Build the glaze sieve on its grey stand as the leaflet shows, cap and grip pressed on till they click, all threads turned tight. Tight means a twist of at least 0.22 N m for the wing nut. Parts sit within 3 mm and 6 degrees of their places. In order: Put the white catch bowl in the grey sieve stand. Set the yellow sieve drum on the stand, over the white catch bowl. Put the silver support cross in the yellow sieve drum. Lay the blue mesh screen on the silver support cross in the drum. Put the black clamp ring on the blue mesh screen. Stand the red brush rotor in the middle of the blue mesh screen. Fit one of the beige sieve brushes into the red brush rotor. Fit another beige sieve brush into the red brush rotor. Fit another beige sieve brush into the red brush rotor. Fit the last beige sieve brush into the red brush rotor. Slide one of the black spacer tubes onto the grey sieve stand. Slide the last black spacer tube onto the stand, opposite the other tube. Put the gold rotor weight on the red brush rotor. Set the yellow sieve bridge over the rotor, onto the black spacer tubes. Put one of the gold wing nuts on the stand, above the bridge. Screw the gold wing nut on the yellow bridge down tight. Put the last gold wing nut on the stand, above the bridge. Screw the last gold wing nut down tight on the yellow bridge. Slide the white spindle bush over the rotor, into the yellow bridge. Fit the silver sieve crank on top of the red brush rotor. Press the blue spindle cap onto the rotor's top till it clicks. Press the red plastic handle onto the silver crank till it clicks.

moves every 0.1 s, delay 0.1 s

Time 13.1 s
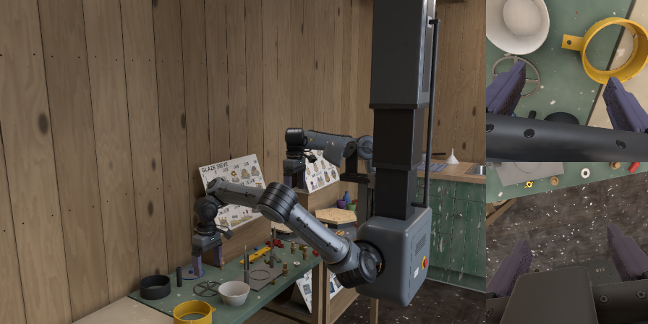C510 R552603644500600500560500580094e625564660 L468655580500600500440500420094e525581530

hold
R500499500 L500499500
R500496500e500496500 L500496500e500496500
R500492500e500492500 L500492500e500492500
R500489500e500488499 L499488500e500488500
R500485500e500484499 L500485500e500485500
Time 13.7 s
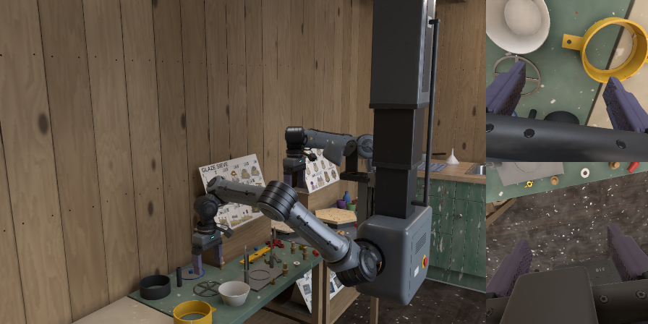C510 R552601644500600500560500580094e626560660 L468652580500600500440500420094e525578530

R500481500e500481500 L500482500e500481500
R500478500e500480501 L500479500e500479500
R500476500e500480503 L500475500e501478501
R500475500e500480503 L500475500e501478502
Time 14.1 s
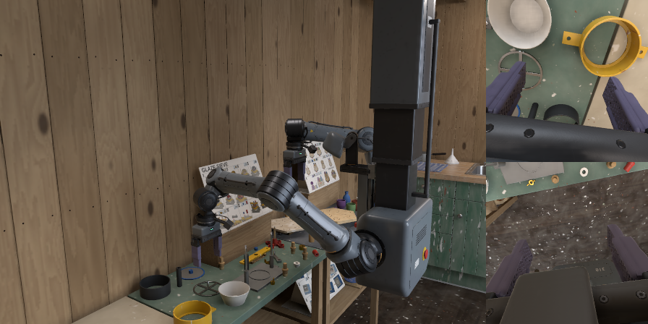C510 R552592644500600500560500580094e626552661 L468643580500600500440500420094e525569530

R500477500e500480501 L500477500e501478501
R500479500e500479499 L500479500e500479500
R500480500e500479499 L500480500e499480500
R500480500e500480500 L500480500e500480500
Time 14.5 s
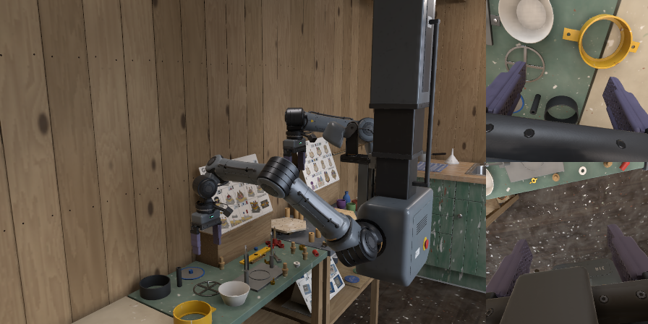C510 R552581644500600500560500580094e626542661 L468633580500600500440500420094e525559530

R500481500e500480499 L500481500e500480500
R500480500e500480500 L500480500e500480500
R500480500e500480500 L500481500e500480500
R500480500e500480500 L500480500e500480500
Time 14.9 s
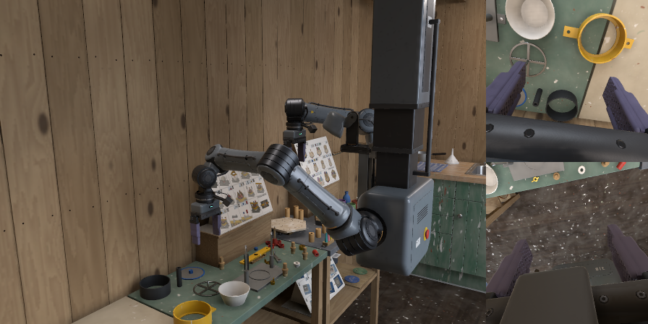C510 R552572644500600500560500580094e626534661 L468624580500600500440500420094e525550531

R500480500e500480500 L500480500e500480500
R500481500e500480500 L500481500e500480499
R500480500e500480500 L500480500e500480500
R500480500e500480500 L500479500e500480500
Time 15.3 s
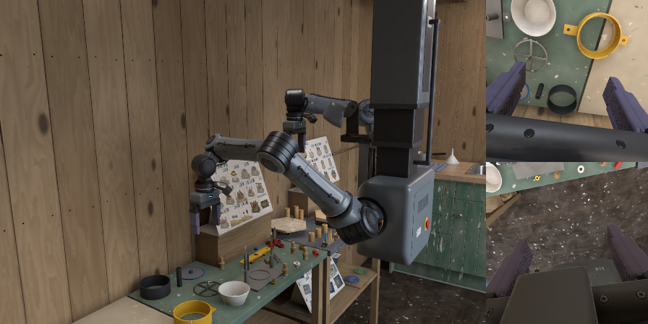C510 R552564644500600500560500580094e626525661 L468616580500600500440500420094e525541531

R500480500e500480500 L500480500e500480500
R500481500e500480499 L500482500e500481499
R500480500e500480500 L500480500e500480500
R500480500e500480500 L500480500e500480500
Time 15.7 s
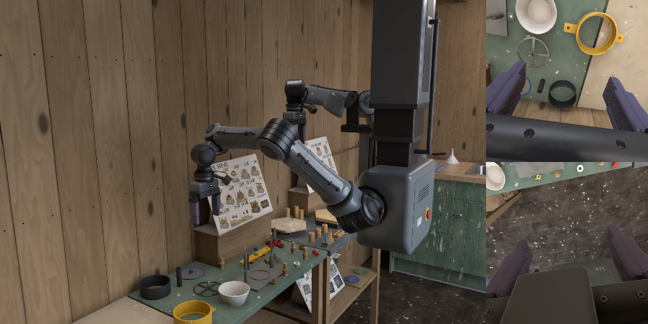C510 R552555644500600500560500580094e626516661 L468607580500600500440500420094e525532531

R499480501e500480500 L500479500e500480500
R500481500e500480500 L500481500e500481500
R500480500e500480500 L500481500e500480500
R500480500e500480500 L500481500e500480500
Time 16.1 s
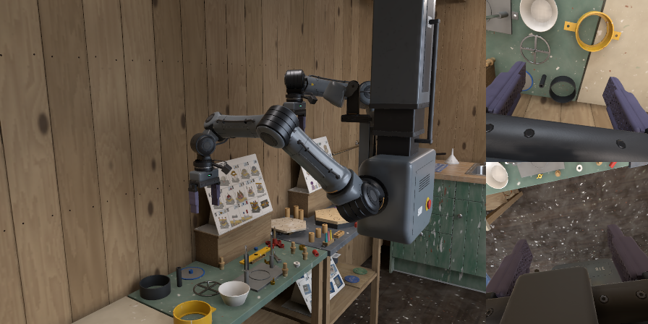C510 R552546644500600500560500580094e626507661 L468598580500600500440500420094e525523531

R500480500e500480500 L500480500e500480500
R500480500e500480500 L500479500e500480500
R500480500e500480500 L500479500e500480500
R500480500e500480500 L500480500e500480500
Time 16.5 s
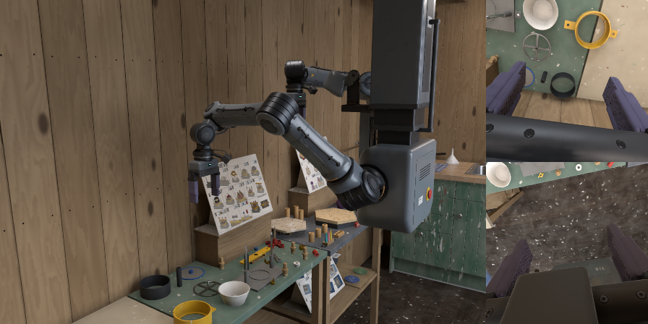C510 R552537644500600500560500580094e626498661 L468589580500600500440500420094e525515531

R500480500e500480500 L500481500e500480500
R500480500e500480500 L500481500e500480500
R500481500e500480500 L500481500e500480500
R500483500e499480499 L500482500e499481499
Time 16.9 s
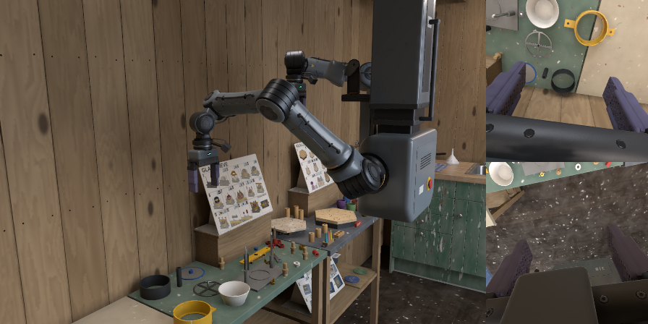C510 R552528644500600500560500580094e626489661 L468580580500600500440500420094e525506531

R500486500e498480497 L500485500e498483498
R500490500e499485497 L500490500e498487498
R500494500e500492499 L500494500e499493499
R500497500
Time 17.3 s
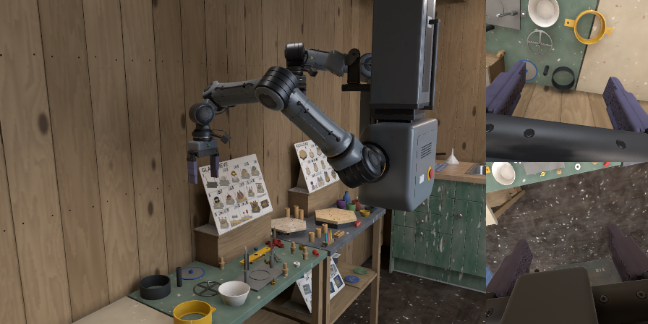C510 R552523644500600500560500580094e625483660 L468574580500600500440500420094e525500530

hold
hold
hold
B499502497
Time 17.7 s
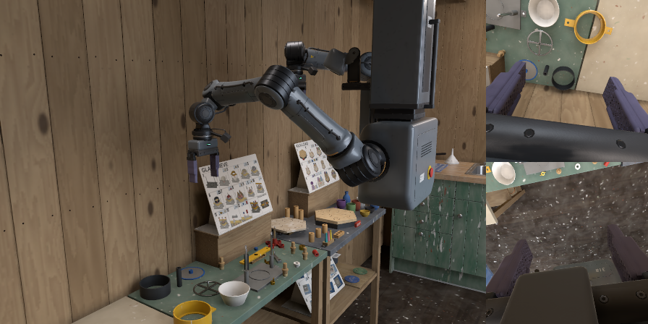C510 R552522644500600500560500580094e625483660 L468574580500600500440500420094e525500530

B498506490
B496513478
B494521467
B491528456
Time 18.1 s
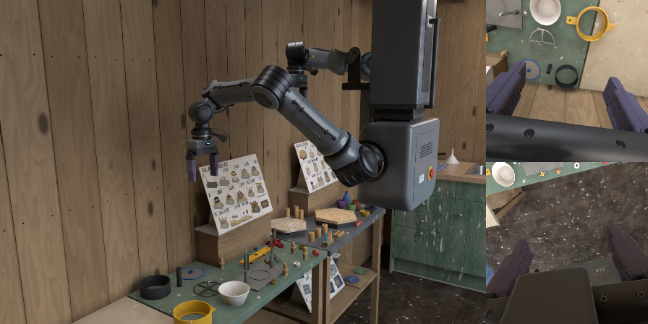C510 R554522644500600500565500576094e628483655 L466574585500600500435500424094e519500531

B490533447
B489538439
B488542433
B487545428
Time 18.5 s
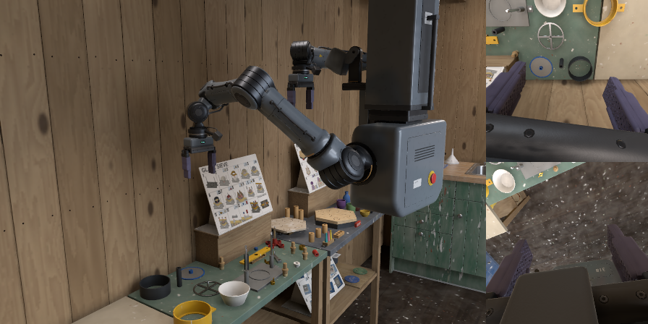C510 R559522641500600500578500563094e634483639 L462574599500600500422500437094e505500537

B487547425
R500500500 B487548424
B487548425
B487546427
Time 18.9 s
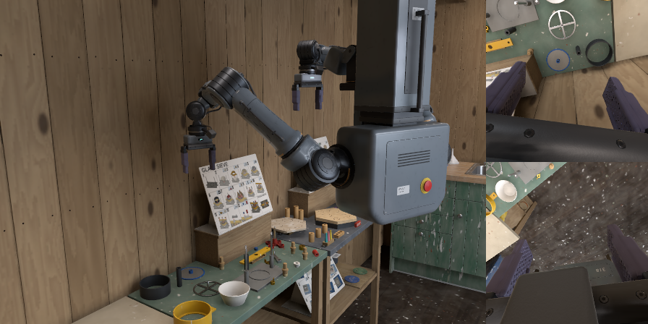C510 R564522636500600500590500543094e637483616 L461574618500600500410500457094e487500547

B488543431
B489540436
B490535443
B492530452
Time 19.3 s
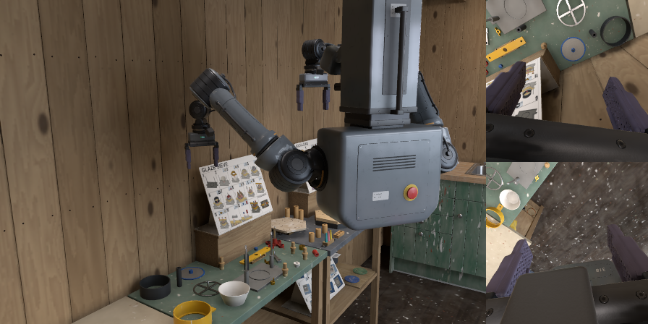C510 R568522631500600500597500524094e635483598 L463574634500600500403500476094e475500560

B493524462
B495517473
B497509484
hold
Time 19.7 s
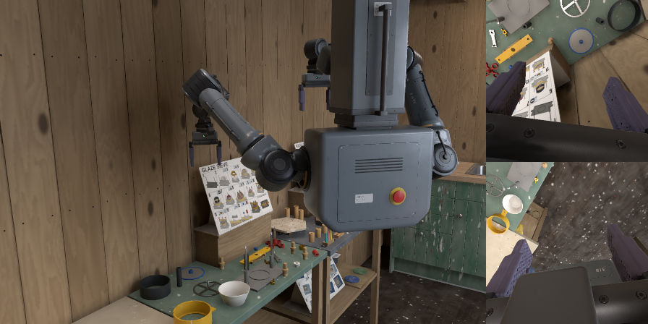C510 R569522629500600500599500515094e633483590 L465574641500600500401500485094e470500566

hold
hold
hold
hold
L500500499
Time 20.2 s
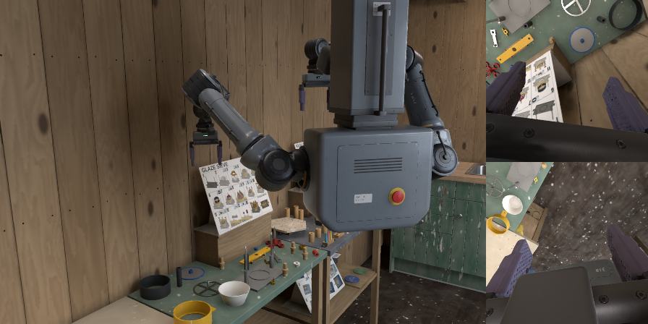C510 R570522629500600500599500515094e634483590 L465574641500600500401500485094e470500566

L498500497500499500500
L496501494499498499500
L494502490499498499500
L492502486499497499500e496498490
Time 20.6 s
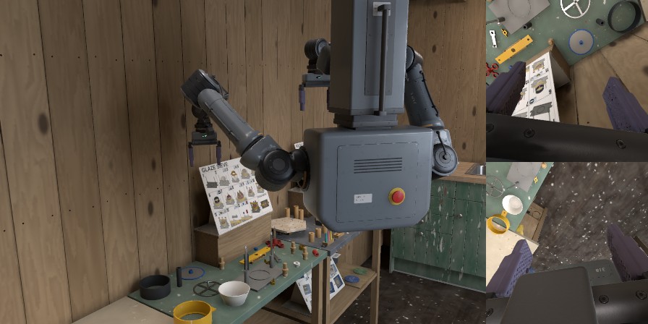C510 R570522629500600500599500515094e634483590 L463574639501600499402501483094e469500564

L491503481498495498500e496498487
L490504477497494497500e494499485
L490506473497494497500e492500483
L490507471497493496500e491501480
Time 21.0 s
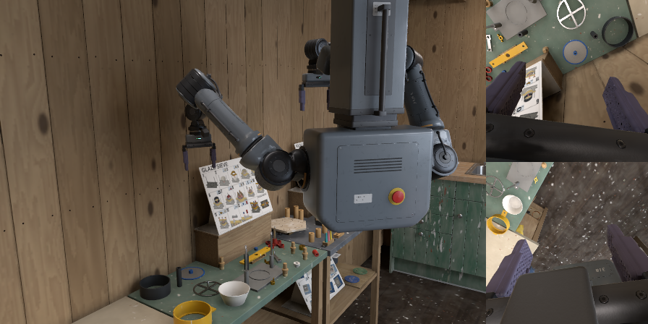C510 R570522629500600500599500515094e634482590 L459576629505600496403504474094e466500557

L490509467496492495500e491503478
L492511463495491494500e490504476
L495514461495491492500e489506474
L498516460495491491500e488508472
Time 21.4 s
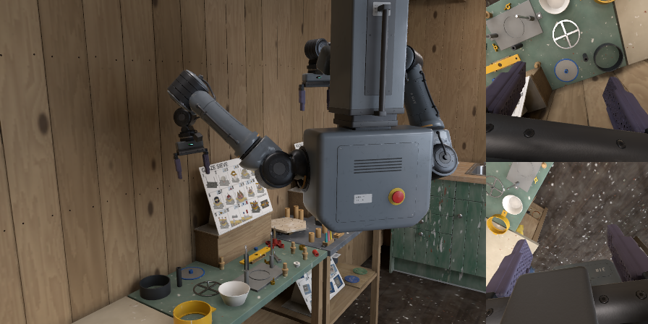C510 R570522629500600500599500515094e634483590 L455581613515598491408510461094e461502546

L502517459495491490500e488510472
L504518460495491490500e488512471
L506519463496492490500e488515472
L508520467497492490500e488517472
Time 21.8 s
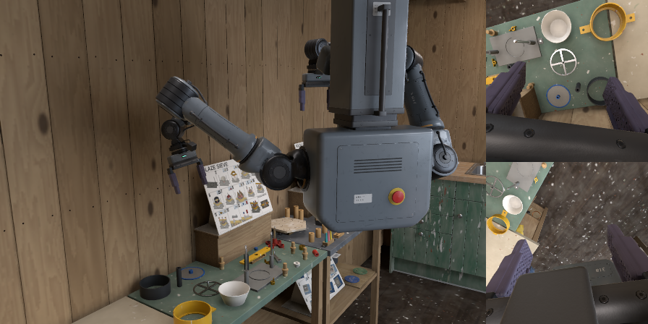C510 R570522629500600500599500515094e634483590 L456589596531594487417521448094e455508533

L511520471497493489500e488520473
L514520474498494489500e489522475
L517522477498494489500
L522523479498495488500
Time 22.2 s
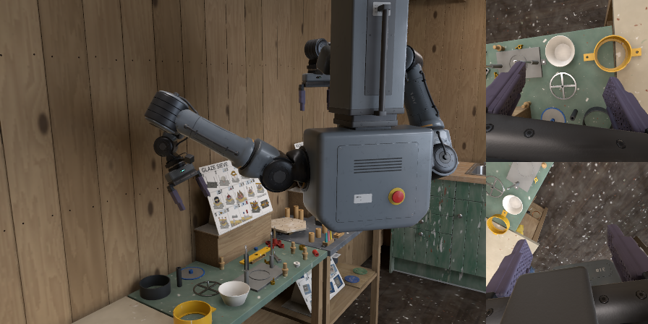C510 R570522629500600500599500515094e634483590 L462599583548587488427532439094e449518521

L526522483498497487500e489529482
L528521487498498488500e489532486
L526520493499499490500e490532489
L523518499501500491500e491532493
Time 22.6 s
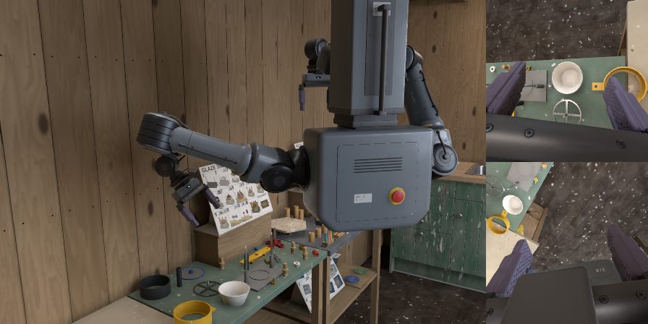C510 R570522629500600500599500515094e634482590 L473608577563577488436542436094e445531515

L519517505503500493500e492532495
L518516510503500495500e493529500
L518515513503501496500e493527504
L519514515504502497500e494527507
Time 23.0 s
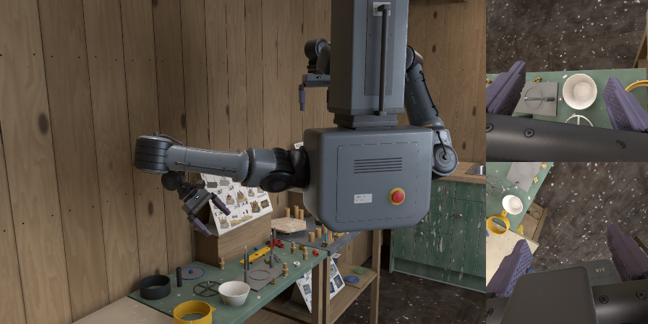C510 R570522629500600500599500515094e634483590 L482616581570571490440550438094e441545515

L521512516504502497500e495525509
L522510517503503498500e495522514
L522509518503504499500e495519518
L522508518503505500500e495517521
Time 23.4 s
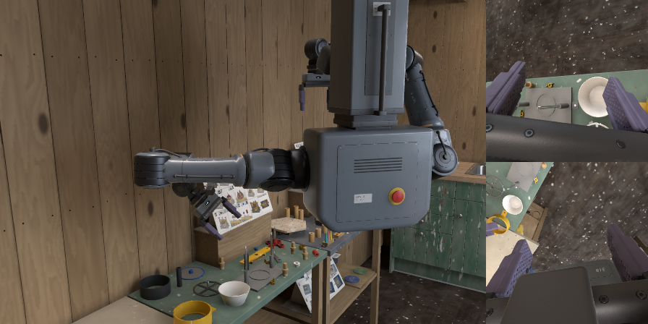C510 R570522629500600500599500515094e634483589 L492620588571569490439555444094e439555521

L521506517503505501500
L520504516503506502500
L519503515502506502500
L518502516502505503500e499505524
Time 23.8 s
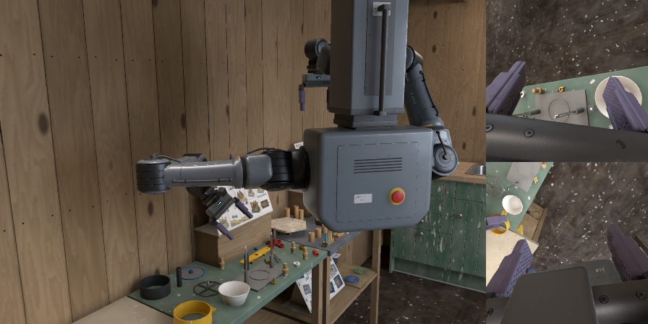C510 R570522629500600500599500515094e634483589 L501622595569571486433556452094e438560532

L516502515503505505500e499498523
L513501514503506506500e500493524
L511500512503506506500e502491522
L509499511503505506500e502490520
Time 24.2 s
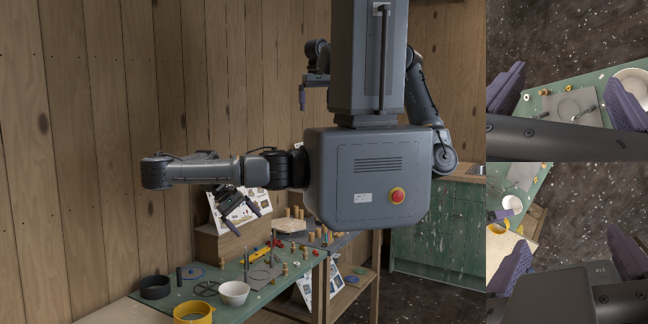C510 R570522629500600500599500515094e634483589 L507623601561577484424552460094e439558543

L507499510502504507500e503488520
L504499510502504508500e502485519
L502498510503503508500e504486516
L500498509503503507500e503486513
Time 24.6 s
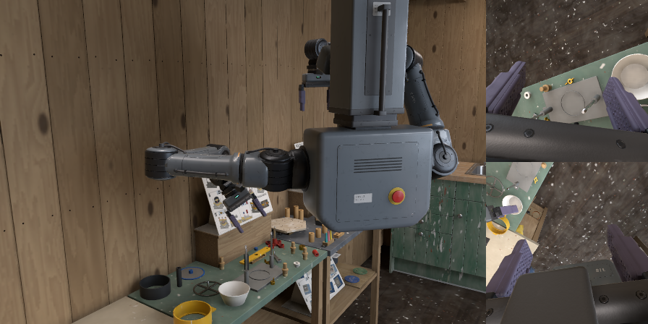C510 R570522629500600500599500515094e634483589 L509623606551584484417544467094e440552551

L499498507502503507500e503484512
L497498507502502508500e505483512
L496497507502502508500e504484510
L495497507502501507500e504485508
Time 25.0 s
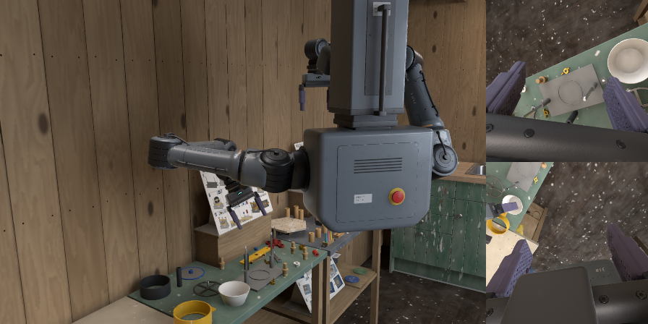C510 R570522629500600500599500515094e634483589 L508622609541590485411536472094e442545556

L495497506502501506500e504485506
L495497505502501506500e504488506
L494497504502500506500e503489503
L494497504502500505500e503489502
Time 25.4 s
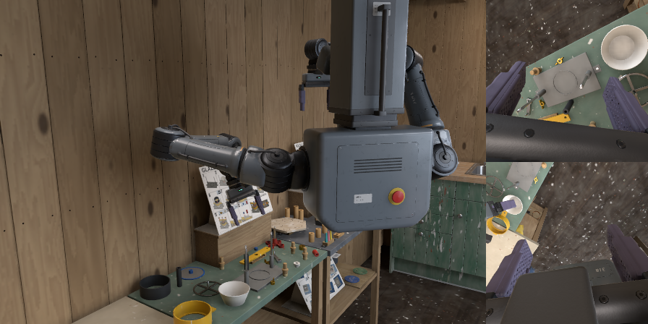C510 R570522629500600500599500515094e634482589 L506620611532594488408528473094e444539558

L495497503501500504500e503490502
L496498502501500503500e503492502
L497499502501500503500e502495502
L498499502e502496502
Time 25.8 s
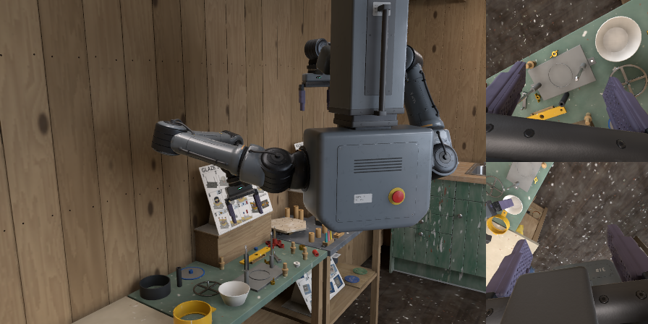C510 R570522629500600500599500515094e633482589 L504619612527596490406524474094e445536559

L499499501500500501500
L499499500
hold
hold
hold
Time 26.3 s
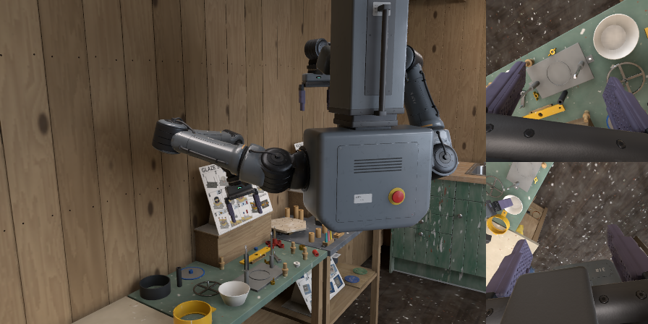C510 R570522629500600500599500515094e634482589 L504619613526596490406523474094e446535559

L498495499501501500500
L494492497501502499460
L489506493502503498460
L486525491502505498460
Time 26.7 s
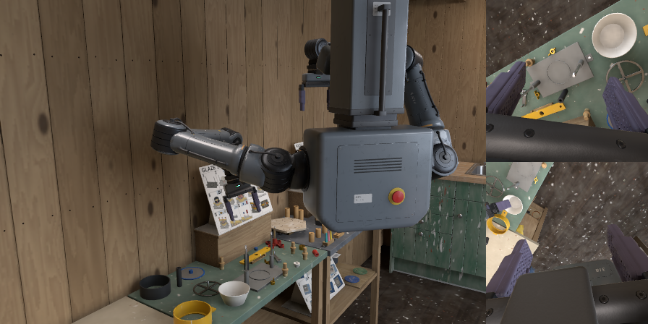C510 R570522629500600500599500515094e634482589 L501619611527596491406525477088e444537555

L483537489502506498460
L480541489503507498460e491529484
L479543487504507497466e492531480
L479543487504507497500e494528480
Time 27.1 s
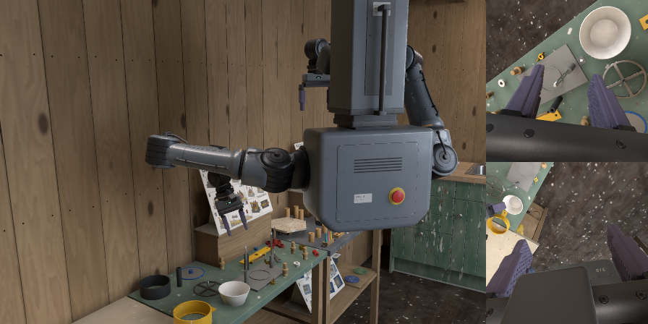C510 R570522629500600500599500515094e633482589 L493636606531595492405530488054e440549548

L479542488504507498500e497524484
L479543488504507498500e498521486
L479543488504506498500
L479542488504506498500
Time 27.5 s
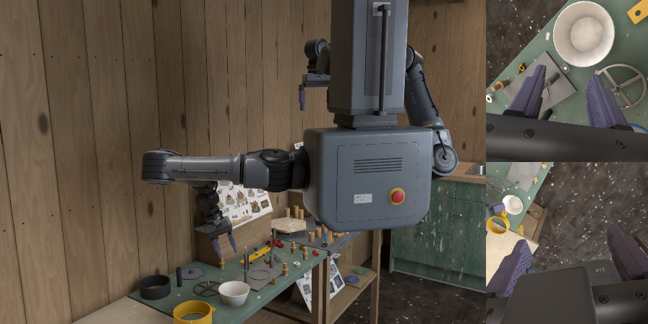C510 R570522629500600500599500515094e634482589 L483656601534594494406534500036e439558542

L480541488504507498500
L481540488504506498500e500513497
L485531491503504498500e501512496
L490520494502503499500
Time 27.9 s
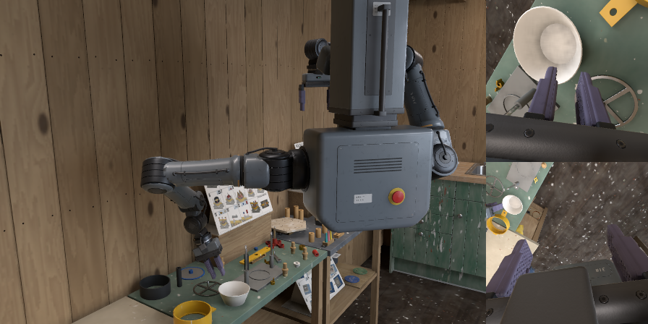C510 R570522629500600500599500515094e634483589 L475672596537593495408537510026e439563541

L495509498
hold
L500500500
hold
L500501500
L502505500
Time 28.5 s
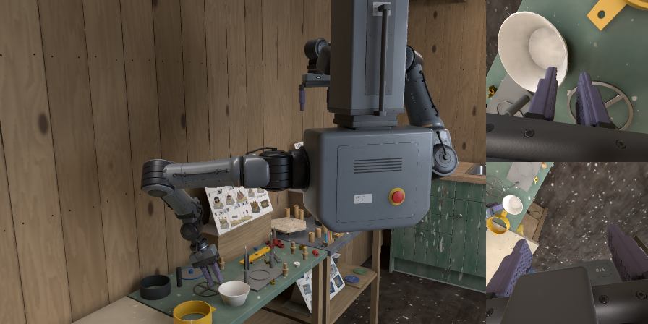C510 R570522629500600500599500515094e634483589 L474675596537593496408537512026e439564541

L505511499
L508518498
L509522498
L508519499
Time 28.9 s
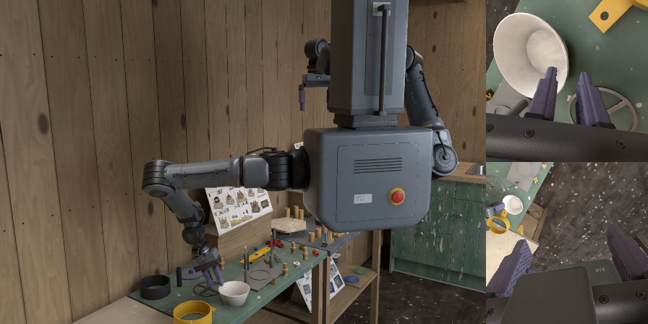C510 R570522629500600500599500515094e634483589 L476681595537593495408537512026e439566545

L506514500
L503507500
L501502500
hold
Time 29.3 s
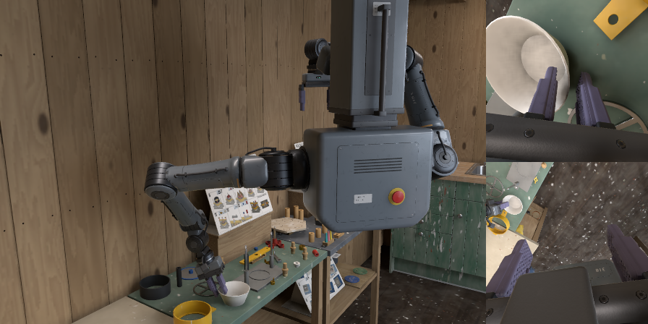C510 R570522629500600500599500515094e634483589 L478686595537593495408537512026e440567547

L500500500500500500474
hold
hold
hold
hold
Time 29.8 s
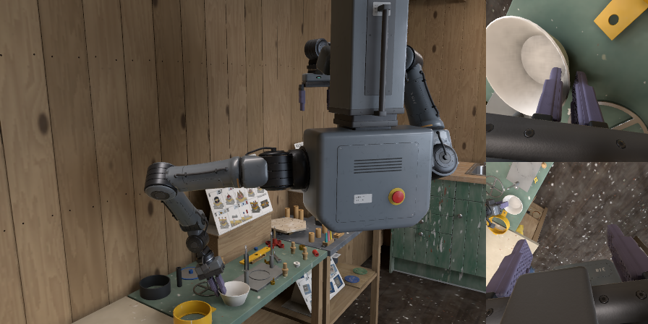C510 R570522629500600500599500515094e634483589 L478686595537593495408537512006e440567547

hold
hold
hold
L499492500
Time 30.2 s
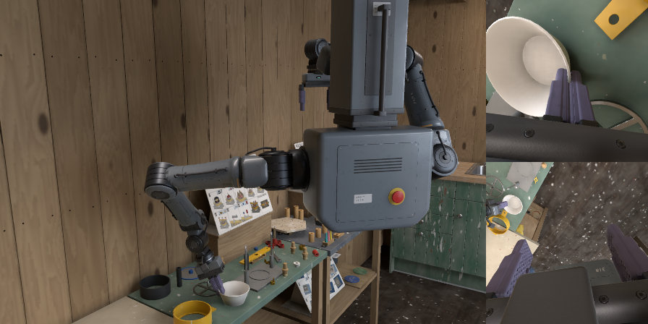C510 R570522629500600500599500515094e634483589 L478686595537593495408537512004e440567547

L499480500
L500466500
L500455500
L500450500
